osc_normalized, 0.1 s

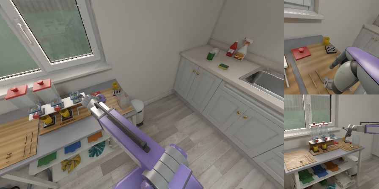R 725 60 174, 37 16 -92, 45 -89 3, 12, tips 15 26 122, 15 69 123, 7 37 86, -9 31 78, -18 32 70. Base. Camera 23 125 874, 58 -41 -71, -58 -82 0

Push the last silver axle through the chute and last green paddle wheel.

[-0.075, -0.091, -0.097, 0.023, -0.091, -0.150, 0.74, 0.000, 0.000, 0.000, 0.000, 0.000, 0.000, 0.000, 0.000, 0.000, 0.000, 0.000, 0.000, 0.000, 0.000, 0.000, 0.000, 0.000, 0.000]
